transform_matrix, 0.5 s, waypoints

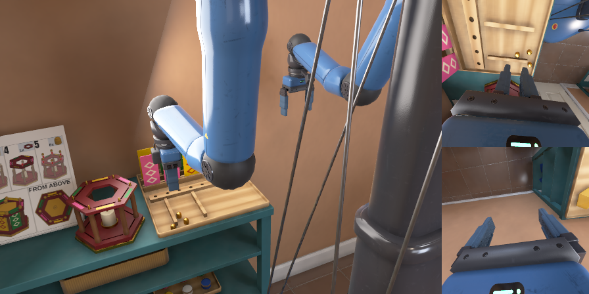R 553 -264 1004, 0 0 -100, 0 100 0, 94. L 426 250 923, 0 1 -100, -99 13 0, 23. Base. Camera -410 458 1450, 82 -36 -44, -42 -91 -5
right matrix: -1.000 0.000 0.000 0.553 0.000 1.000 0.000 -0.264 0.000 0.000 -1.000 1.004; gripper: 0.094
left matrix: -0.127 -0.992 -0.001 0.426 -0.992 0.127 0.006 0.250 -0.006 0.001 -1.000 0.923; gripper: 0.023
base: 0.000 0.000 0.000

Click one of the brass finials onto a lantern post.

right matrix: -1.000 0.000 0.000 0.553 0.000 1.000 0.000 -0.263 0.000 0.000 -1.000 1.004
left matrix: -0.058 -0.998 0.000 0.420 -0.998 0.058 0.004 0.238 -0.004 0.000 -1.000 0.835
